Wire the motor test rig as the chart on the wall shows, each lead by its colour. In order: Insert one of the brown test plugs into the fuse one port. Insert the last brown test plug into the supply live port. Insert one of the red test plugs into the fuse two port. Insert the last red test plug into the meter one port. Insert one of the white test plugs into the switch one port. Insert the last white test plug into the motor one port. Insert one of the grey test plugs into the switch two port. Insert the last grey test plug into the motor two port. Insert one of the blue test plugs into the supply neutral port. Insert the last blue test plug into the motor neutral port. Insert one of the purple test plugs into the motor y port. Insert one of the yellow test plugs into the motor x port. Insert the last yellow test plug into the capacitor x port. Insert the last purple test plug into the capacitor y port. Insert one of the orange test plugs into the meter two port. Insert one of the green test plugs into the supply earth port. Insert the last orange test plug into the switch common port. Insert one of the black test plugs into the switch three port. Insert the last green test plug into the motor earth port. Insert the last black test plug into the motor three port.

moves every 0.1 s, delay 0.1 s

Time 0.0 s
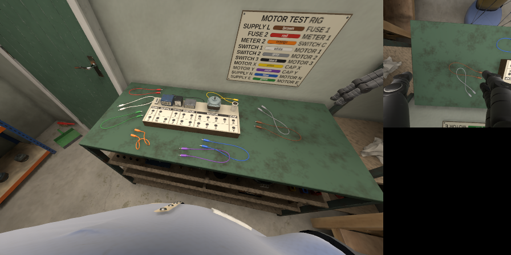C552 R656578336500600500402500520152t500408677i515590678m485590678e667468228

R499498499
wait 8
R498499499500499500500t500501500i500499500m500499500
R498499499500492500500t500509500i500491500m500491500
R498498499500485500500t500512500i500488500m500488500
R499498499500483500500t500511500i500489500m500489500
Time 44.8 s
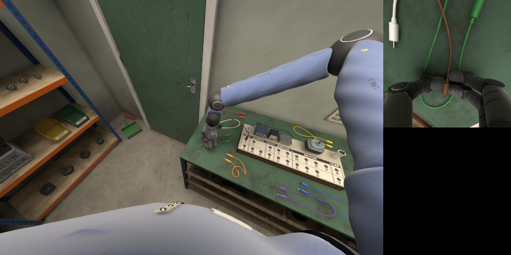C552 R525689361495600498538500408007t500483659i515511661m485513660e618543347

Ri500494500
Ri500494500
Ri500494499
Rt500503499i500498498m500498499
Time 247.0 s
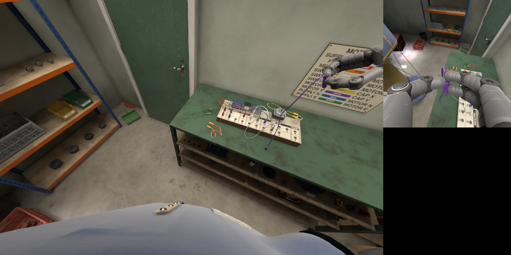C552 R618565349426564522528500596002t500485659i515506660m485513660e695537220

R518502488
R521510492
R522518496t500505498i500496498m500495498
R524527500t500503499i500497499m500497499e501505495
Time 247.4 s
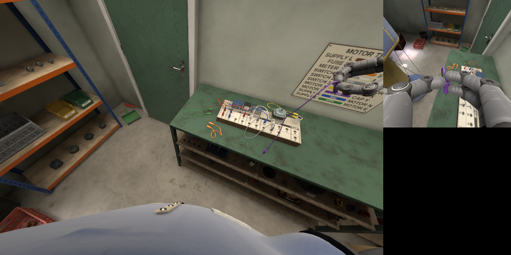C552 R628570346426564522528500596002t500485659i515506660m485513660e695540217

R525534504500501500500t500504498m500496498e500504496
R527540507501504501500
R528545508502507503500i500496498
R530549511502510505500t500505497
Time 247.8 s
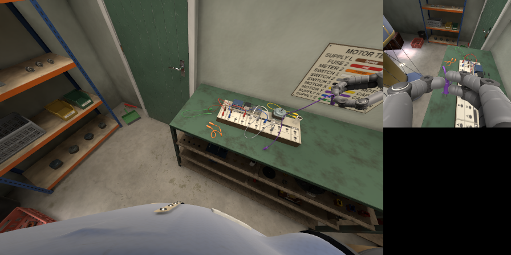C552 R641589349425561526533500594002t500485659i515506661m485513661e695545213

R531551514503513507500t500506497i500495497m500495497
R529552518504516508500m500494497
R525551521505517508500t500507496i500494497
R519549524506518508500
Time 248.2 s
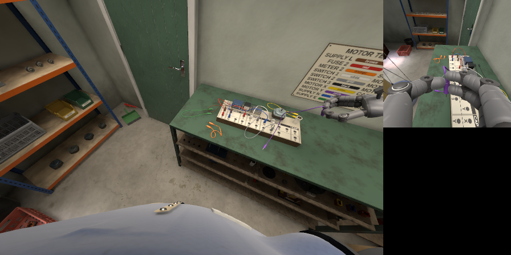C552 R654612358426551544552501586002t500485659i515506661m485513661e695553207

R514547526506518508500
R511546525507518508500
R508544524507518508500
R506541522507517507500
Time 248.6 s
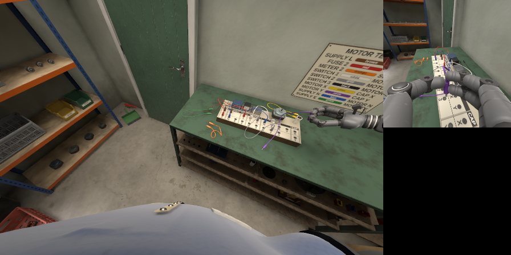C552 R660633370434538565571503571002t500485659i515505661m485513661e695556208

R504538519508516506500
R502537517508515506500
R501535515507514505500e502505537
R501531513507514505500e500507540
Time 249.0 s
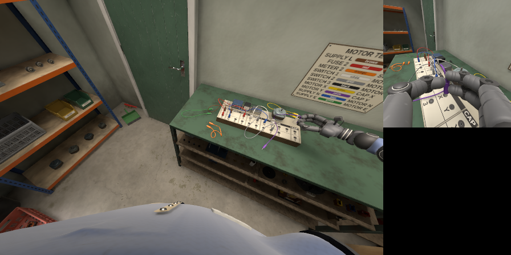C552 R662651378446526580584503555002t500485659i515505661m485513661e695558220

R500523511506512504500e499513531
R498518506504508503500e499516519
R498512504504506502500e498519513
R498511503503505501500e498518510
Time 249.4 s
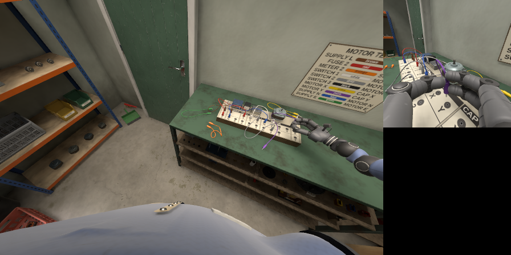C552 R663660382456517588590503544002t500485659i515505661m485513661e695564228

R498512502502503501500e498516511
R499510501e498513510
hold
hold
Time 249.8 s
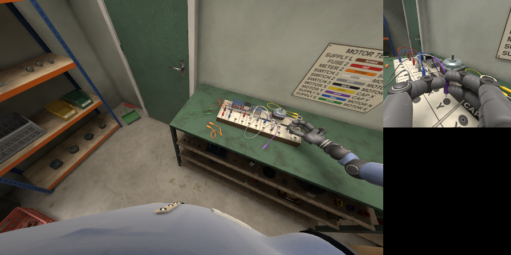C552 R663665383458515590591503542002t500485659i515505661m485513661e695568230

hold
hold
R499498500
R499498501
R499498502
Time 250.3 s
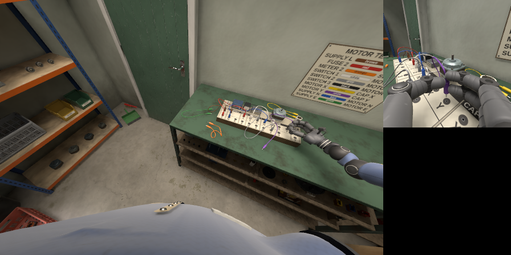C552 R663665383459515590591503541002t500485659i515505661m485513661e695568230

hold
hold
R499498497501500501500e499509499
R500499494502500502500e499513494
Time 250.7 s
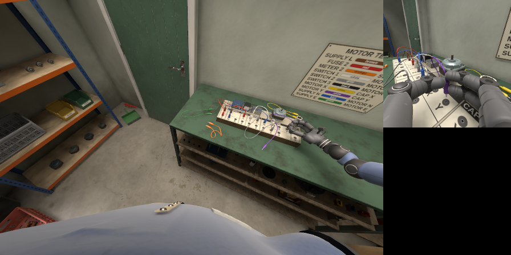C552 R663664384458515590591504542002t500485659i515505661m485513661e695569230

R502503493503500502500e498518496
R502505494503500502500e498517497
R500505497e498514501
R498502501
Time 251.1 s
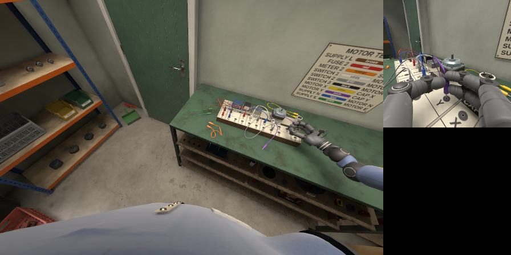C552 R664666381458511590591505542002t500485659i515505661m485513661e694574228

R497501503
R497503503
R497503502
R498502500
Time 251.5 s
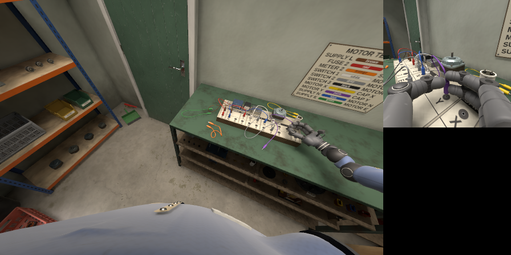C552 R664668383458510590591505542002t500485659i515505661m485513661e694576229

R499502498
R499503498
hold
hold
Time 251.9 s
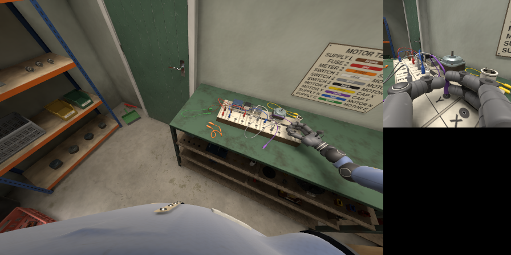C552 R664669383458510590591505542002t500485659i515505661m485513661e694576230

hold
hold
R500500498
Rt500511494i500492495m500490495
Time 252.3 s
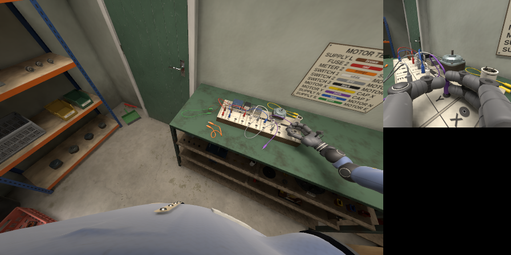C552 R664669383458510590591505542002t500485659i515505661m485513661e694576230

R499502498t500516490i500488492m500486492
R499505498
R499507498t500516489i500488492m500485492
R499508498
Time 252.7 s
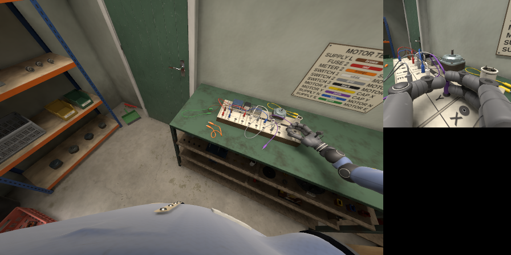C552 R664670383458510590591505542000t500486659i515504660m485513661e694577231

R498509498
hold
R498505498500500500500
R498505498
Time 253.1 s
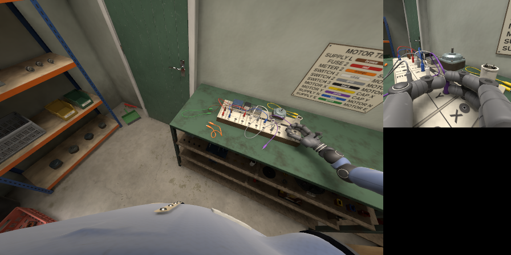C552 R664671383458510590591504542000t500486659i515504660m485513661e694578232

hold
hold
R499502498t500514491i500490494m500487493
R499499498t500506495i500501497m500495496
R499498497t500496498i500512500m500504498
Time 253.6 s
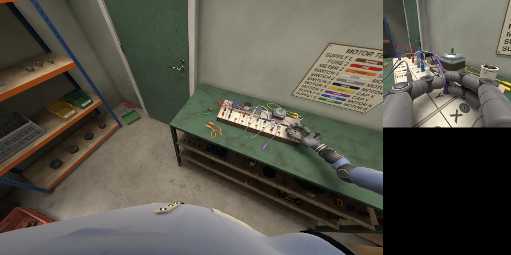C552 R664671383458510590591504542000t500486659i515504660m485513661e694578231

Rt500492499i500516500m500507499
R499498496t500491500i500516501m500508499
R499496497t500494501i500509501m500505501
Rt500498500i500503500
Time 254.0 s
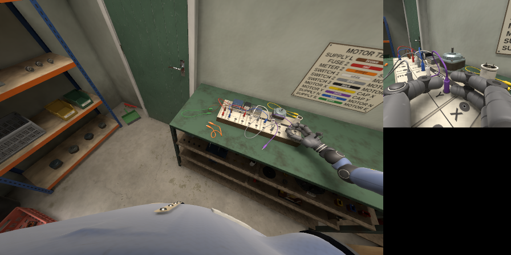C552 R664671381458510590591505542019t500478658i515520660m485520660e693577230

hold
Rt500501500i500499500
hold
R499498498
R500498496
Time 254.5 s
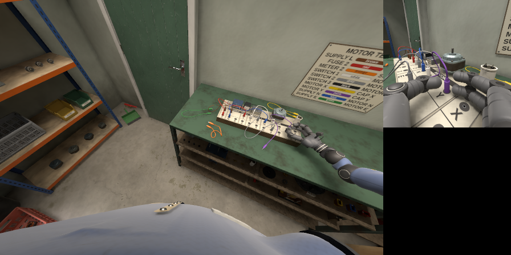C552 R664671381458510590591505542020t500478658i515521660m485521660e693577229

R502496492
R506492484
R510487476
R512476472500498500500
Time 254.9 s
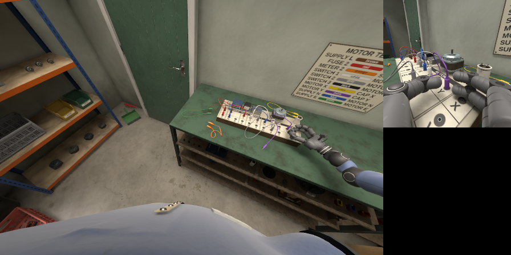C552 R667668375458510590591505541020t500478658i515521660m485521660e694574223

R513465474500493500500
R510457487498484498500
R506457500495477496500
R504465506492479494500
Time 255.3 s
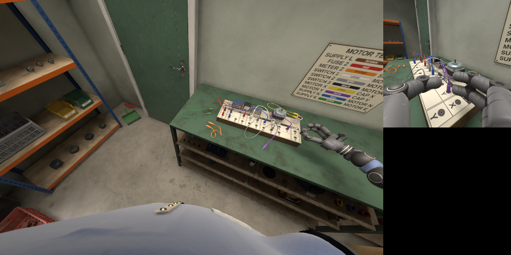C552 R671652369441514580581504559020t500478658i515521660m485521660e695565214

R501476507491485491500
R500481506491487489500
R500481505490487489500
R499481505489489489500
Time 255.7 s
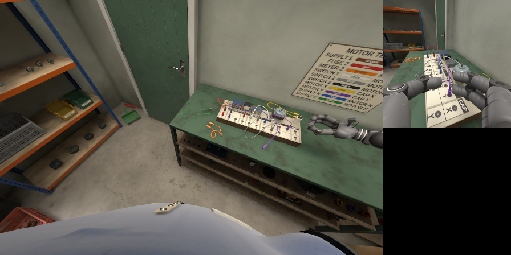C552 R672644371429533563567503574020t500478658i515521660m485521660e695560216

R498482506489493487500
R497484505488495484500
R497484504488496483500
R497483504488496483500
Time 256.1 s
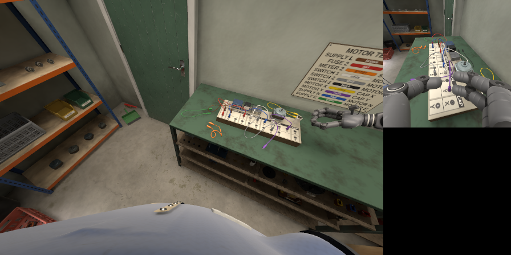C552 R672638372435557550562502579020t500478658i515521660m485521660e695556222

R497484504488497483500
R496482506485498478500e497478539
R495478508481498473500e495470553
R494476508479498471500
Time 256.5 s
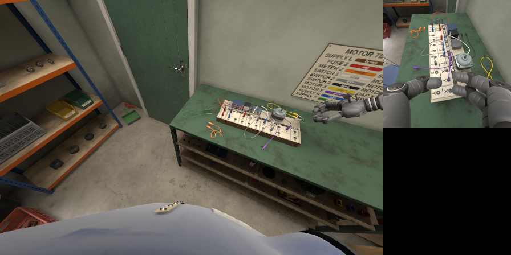C552 R671633374453582534560501580020t500478658i515521660m485521660e695549235

R497476506480499473500
R497477507487499480500
R498488503490499485500
R497488503490499486500
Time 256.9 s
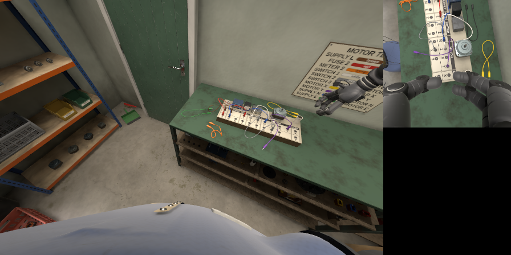C552 R672624375481597514559500581020t500478658i515521660m485521660e691536254

R496489504490499487500e485472540
R495488506490499486500e480458541
R495486506490499485500e474450543
R496484505490499485500e469448544
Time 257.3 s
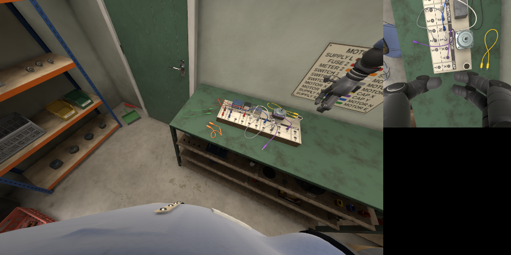C552 R671620377501600499558500582020t500478658i515521660m485521660e683520270

R498487503493500490500e476464531
R499494500
R501499498
R501499499500500499500
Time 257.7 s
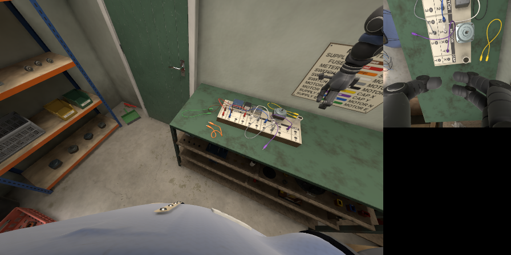C552 R672617377509599493558500581020t500478658i515521660m485521660e678511277

hold
hold
B504498500
B511493500
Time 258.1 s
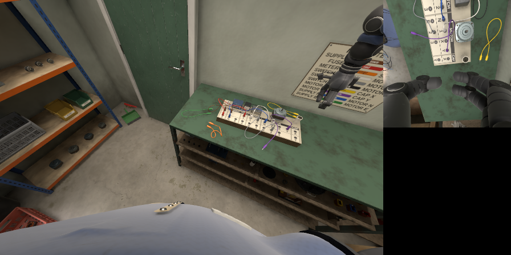C552 R672617378510599493558500581020t500478658i515521660m485521660e677511278

B520488499
B528483499
B535479500
B540476500
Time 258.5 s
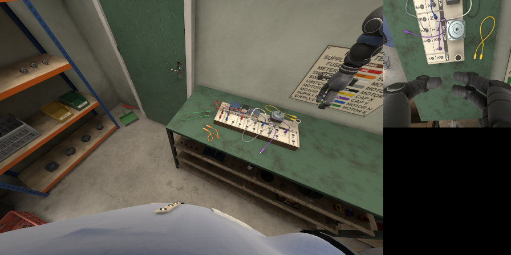C552 R672618378510599493558500581020t500478658i515521660m485521660e677511279

B543474499
B544473499
B543474500
B541476500
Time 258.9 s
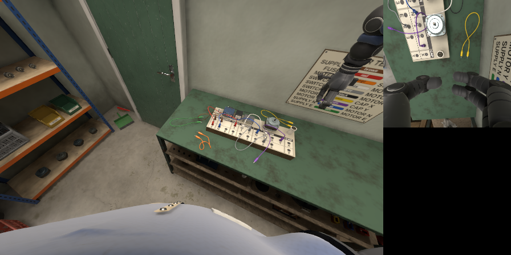C552 R672618377510599493558500581020t500478658i515521660m485521660e677511277

B536478500
B530482500
B521487500
B512493500
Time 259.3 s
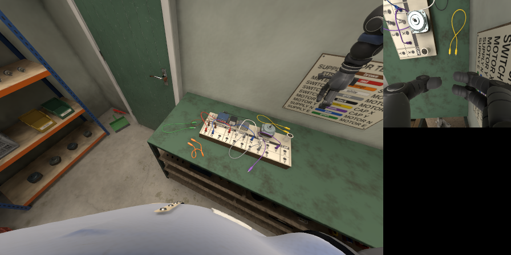C552 R671618377510599493558500581020t500478658i515521660m485521660e676510276

hold
hold
hold
hold
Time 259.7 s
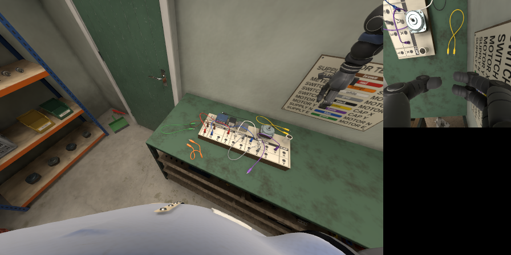C552 R671616377510599493558500581020t500478658i515521660m485521660e677510278

hold
hold
hold
hold
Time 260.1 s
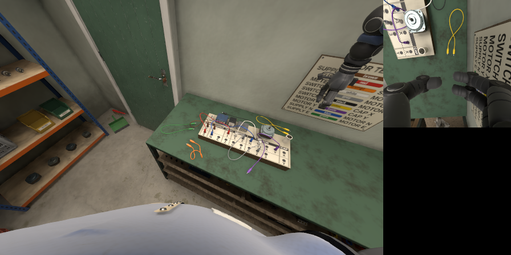C552 R672618377510599493558500581020t500478658i515521660m485521660e677511278

hold
hold
R499506500e498500504
R498516500e498503506
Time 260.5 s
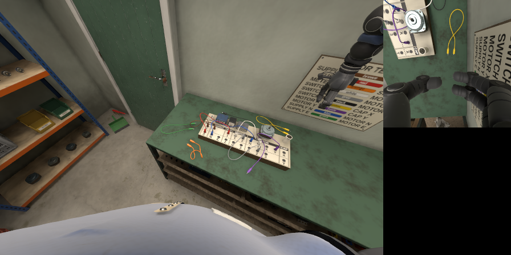C552 R672619378510599493558500581020t500478658i515521660m485521660e677510278

R498529500e501513507
R498541499e503521509
R497550500e503525510
R497554500e502528512
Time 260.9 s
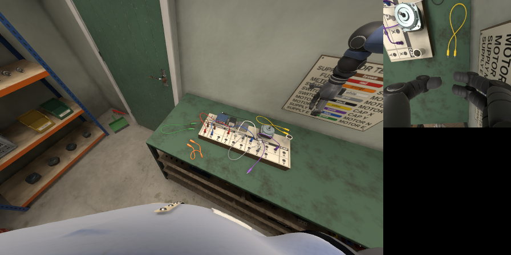C552 R671637378510599492558500581020t500478658i515521660m485521660e677517282

R497555500e501529513
R497555500e500528513
R497550500e499527513
R497545500501499500500e499526511
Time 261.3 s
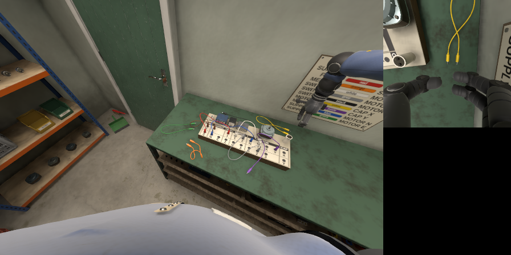C552 R671661378510599492558501581020t500478658i515521660m485521660e677528288

R497532500e501527507
R498520499e504525500
R499508499
hold
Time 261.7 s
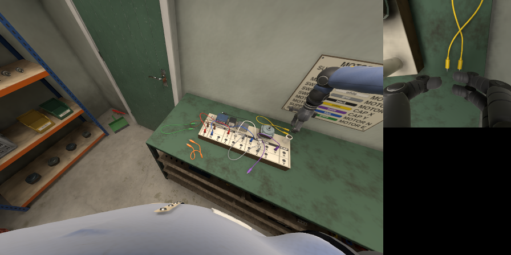C552 R670672378510599493557500582020t500478658i515521660m485521660e677537289

hold
hold
R492505504
R484513509
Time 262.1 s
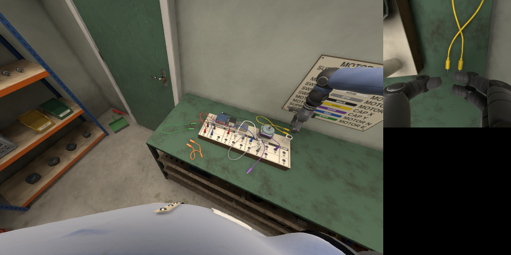C552 R669673380510599493557500582020t500478658i515521660m485521660e677537290

R477521515e488522524
R474526518e488530524
R479526513
R488522505501499500500
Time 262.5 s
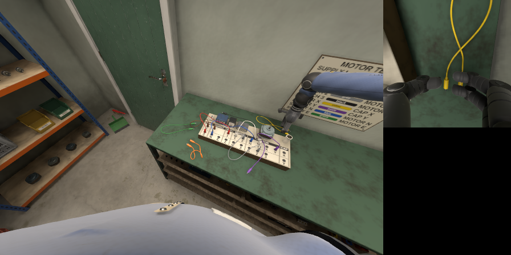C552 R660685386510599492557501582020t500478658i515521660m485521660e672547299

R496514500
R502507497
R506502494
R509499492
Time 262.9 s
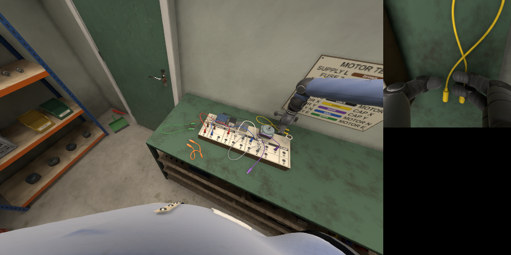C552 R660689386510599493557500582020t500478658i515520660m485521660e673550299

R510500492
R508501493
R504501496i500501501
R501501498
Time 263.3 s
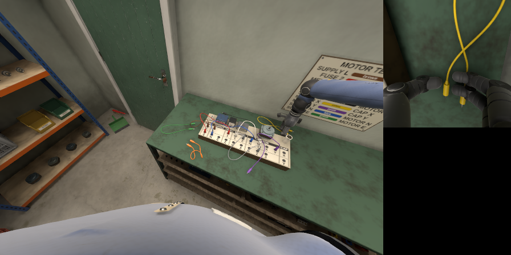C552 R664690383510599494557500583019t500478658i515519659m485521660e674550296

Ri500502502
hold
Ri500503503
hold
Rt500504501i500499503m500496500
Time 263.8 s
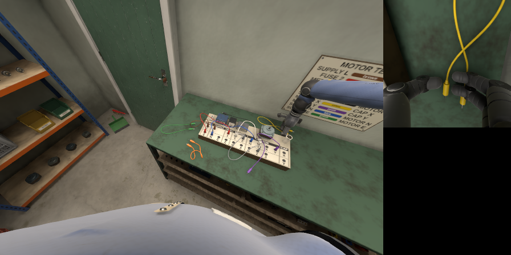C552 R664690383510599494556499583019t500478658i515519659m485520660e675550296

Rt500505500i500497502m500495500
Rm500495500
Rt500504500i500496501m500495500
Rt500503500i500496501m500495500
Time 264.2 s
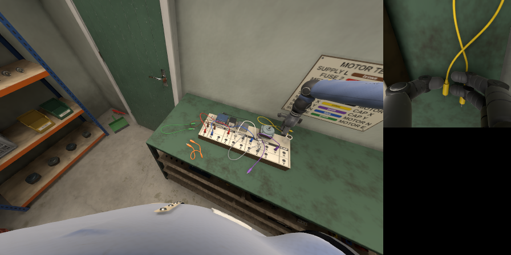C552 R664690384510599494557499582011t500483659i515516659m485516660e675550296

Rt500503500m500495500
Rt500499500i500497501m500499500
Ri500496501m500501500
hold
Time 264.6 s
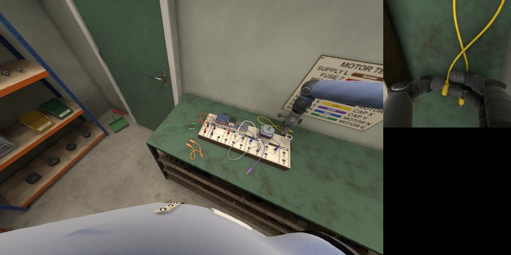C552 R664690383510599494557499582006t500484659i515513659m485513660e675550296

Ri500496501
Ri500496501
hold
Ri500496501
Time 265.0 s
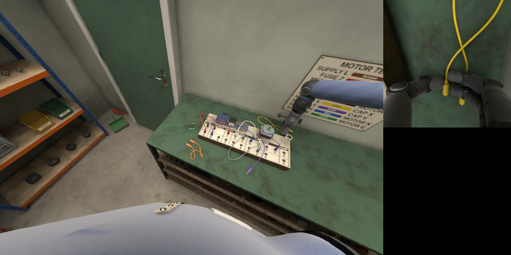C552 R664690383510599494557499582006t500483659i515509659m485514660e675550296

Ri500496501
hold
Ri500496501
Rt500503499i500500501m500498499
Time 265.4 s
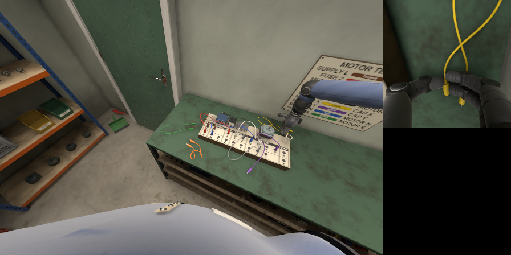C552 R664690384510599494557499582004t500483659i515505659m485514660e675550296

Rt500506498i500499499m500496498
Rt500508496i500498498m500494497
R498498498t500507497
R498494498i500497499
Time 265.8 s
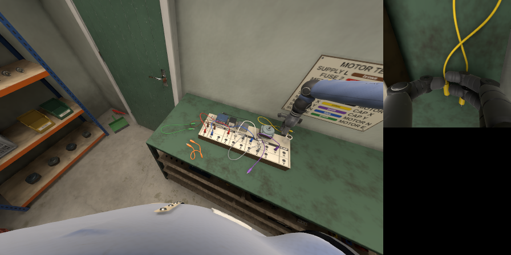C552 R664690383510599494557500582002t500485658i515505659m485514660e675550296

R499488499t500504498m500495498
R499481499500501500500t500503499i500499500m500496499e501492498
R499470497502502504500t500502499e508489486
R499458496505503508500e517486469
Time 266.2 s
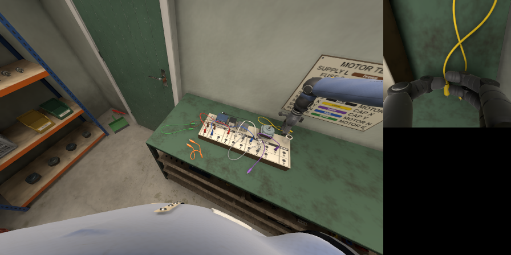C552 R664684383509599494557500582002t500485659i515505659m485514661e677545292

R500447492507505509500t500503498i500498499e521483458
R499440489507505510500t500504498m500495498e520485455
R499433489508505511500t500505498i500497499e519487452
R499428489508505511500t500505497e518489449
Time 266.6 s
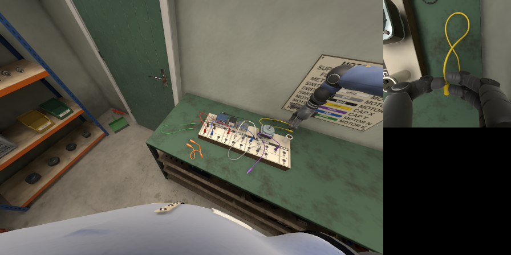C552 R663660380495600505563499578002t500485659i515505660m485513661e686538270

R499423488508505510500t500506497i500496498m500494497e515489450
R498420487508505510500i500495498m500493497e512491452
R498417486509504511500t500507497e510495453
R499415485509505511500e508497455
